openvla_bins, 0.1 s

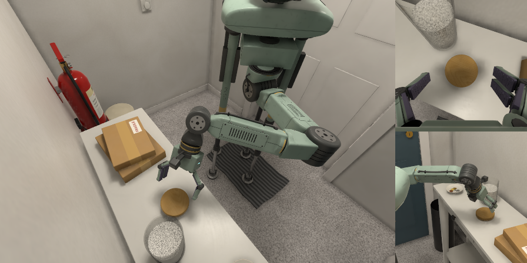R -66 186 630, -28 90 34, -85 -40 35, 120. Camera 682, 1 -67 -74

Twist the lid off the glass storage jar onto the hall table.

129 121 123 128 128 128 255
